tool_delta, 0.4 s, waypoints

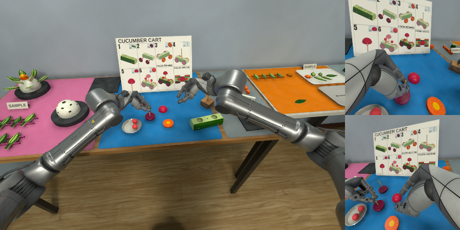R 33 418 525, -70 71 -6, -9 0 100, 10, tips 16 32 134, 17 69 136, 7 47 80, -11 44 71. L -114 489 540, 68 73 6, 9 0 -100, 0, tips 17 -40 134, 18 -56 136, 7 -47 72, -11 -44 64. Base. Camera 555, 0 71 71, 100 0 0

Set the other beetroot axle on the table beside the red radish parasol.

R500500500t500499500i500500500m500500500r500500500 L498500501501501501500t501494498i501506498m500500500r500500500 B500500500
